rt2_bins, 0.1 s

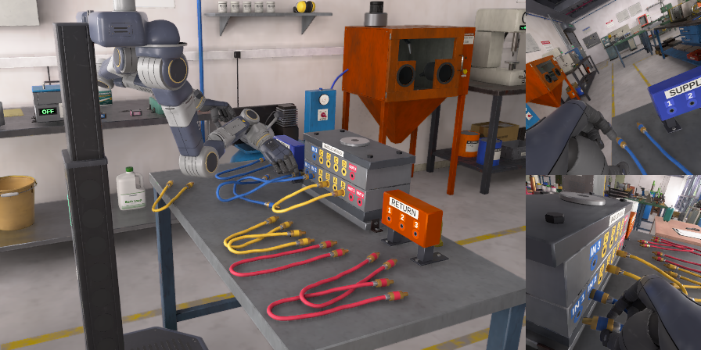R 525 -100 927, 47 -12 -87, 0 -99 14, 4, tips 15 33 124, 16 60 125, 7 45 63, -10 42 56, -22 42 51. L 433 262 1017, 37 -20 -91, -93 -16 -34, 19, tips 15 -23 124, 15 -71 125, 6 -44 74, -10 -40 66, -22 -39 60. Base. Camera -231 -1541 1445, 39 87 -31, 91 -41 0

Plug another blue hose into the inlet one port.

0 128 128 128 128 128 128 255 128 128 128 128 128 128 128 128 128 128 128 128 128 128 128 128 128 128 128 128 128 203 128 128 128 128 128 128 128 128 128 128 128 128 128 128 128 128 128 128
